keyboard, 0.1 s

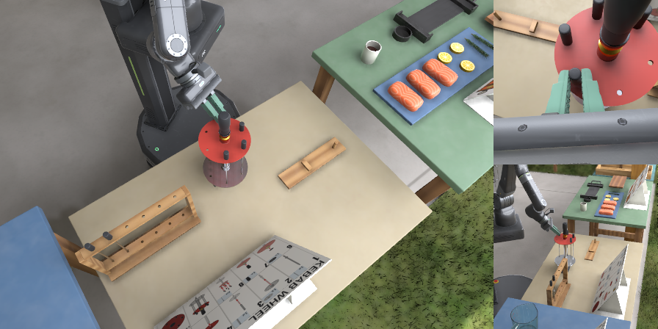R -44 735 512, 56 75 -36, -55 1 -84, 13. Base. Camera 1000, 3 89 45, 100 -3 0

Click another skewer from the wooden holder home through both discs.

> w1 z11
